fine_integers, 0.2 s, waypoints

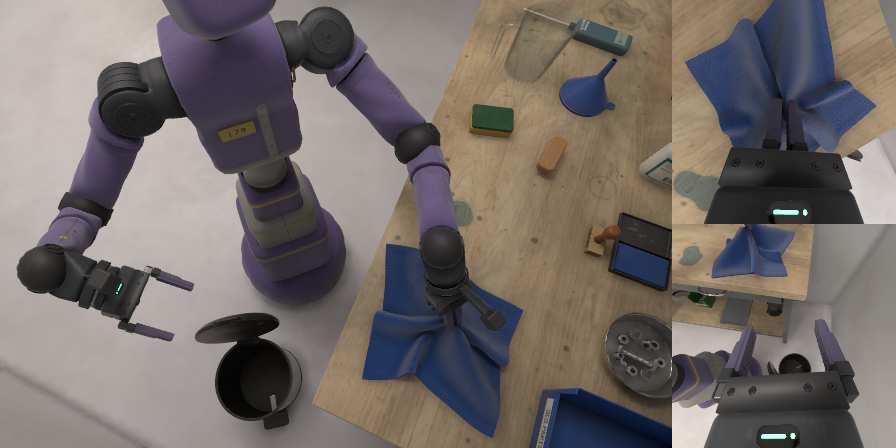R 364 -201 1110, 54 72 -45, 83 -54 13, 68. L 525 218 991, 55 7 -83, 11 -99 0, 6. Camera 548 -5 1723, -34 12 -93, 36 93 -1
36384,-20083,111009,-20434,-12214,-13576,6800,52541,21791,99125,-29696,-1671,-8944,558

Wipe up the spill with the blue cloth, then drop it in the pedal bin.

36407,-20093,110994,-20435,-12221,-13587,6800,51324,22579,103749,-29596,-2069,-9025,418
